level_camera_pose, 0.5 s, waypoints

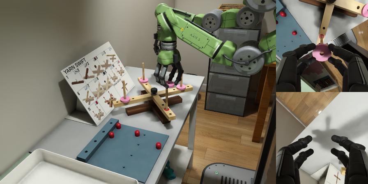R 120 558 1438, 0 100 0, 42 0 -91, 45, tips 19 -30 147, 18 30 147, -18 30 146, -18 -30 146. L 103 483 920, 0 100 0, 84 0 54, 28, tips 18 21 147, 18 -23 146, -18 -23 146, -18 23 146. Base. Camera 703, -3 49 87, 100 5 0
R530639610500600500542500409045t500500500i500500500m500500500r500500500 L526621480500600500584500554028t500500500i500500500m500500500r500500500 B500500500

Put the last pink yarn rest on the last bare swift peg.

R530640610500600500542500409045r500499500 L524626482500600500584500554013t500492498i500512496m500512496r500489497
